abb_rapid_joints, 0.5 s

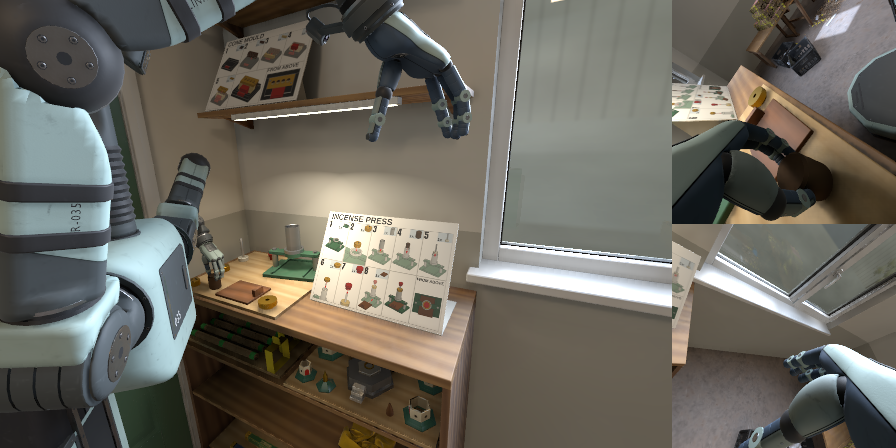R joints 169 11 35 62 73 -57 -51, 474 -208 511, 0 0 -100, 100 0 0, 81, tips 13 -10 103, 18 89 104, 3 90 105, -11 90 102. L joints 167 55 -108 98 -71 -48 -109, 92 532 58, 0 -1 -100, -66 75 -1, 35, tips 13 -14 105, 20 -62 105, 6 -62 105, -9 -34 52. Torso joints 664. Base. Camera 297 -560 507, 21 94 -26, 97 -23 -5
T_ROB_R: MoveAbsJ [169.4,11.0,34.8,62.1,73.0,-56.6,-51.3], vmax, fine, tool0;
T_ROB_R: g_MoveTo 80.6;
T_ROB_R: Set_thumb [12.5,-10.3,103.3];
T_ROB_R: Set_index [17.8,89.0,104.3];
T_ROB_R: Set_middle [3.3,89.6,105.3];
T_ROB_R: Set_ring [-10.6,89.9,102.2];
T_ROB_L: MoveAbsJ [166.8,55.2,-107.8,98.1,-71.0,-47.8,-109.5], vmax, fine, tool0;
T_ROB_L: g_MoveTo 35.3;
T_ROB_L: Set_thumb [12.8,-13.8,104.6];
T_ROB_L: Set_index [19.9,-61.8,105.5];
T_ROB_L: Set_middle [5.7,-61.5,105.4];
T_ROB_L: Set_ring [-8.8,-33.9,51.5];
Set_torso [664.0];
Set_base [0.0,0.0,0.0];

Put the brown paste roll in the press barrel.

T_ROB_R: MoveAbsJ [169.4,11.1,34.8,62.2,73.0,-56.6,-51.3], vmax, fine, tool0;
T_ROB_L: MoveAbsJ [166.2,51.9,-107.8,100.9,-71.9,-48.4,-108.8], vmax, fine, tool0;
T_ROB_L: g_MoveTo 20.7;
T_ROB_L: Set_thumb [13.8,-29.0,102.4];
T_ROB_L: Set_index [18.9,-54.4,104.3];
T_ROB_L: Set_middle [5.5,-53.1,103.3];
T_ROB_L: Set_ring [-8.8,-34.9,48.4];
Set_base [0.1,-0.1,0.0];
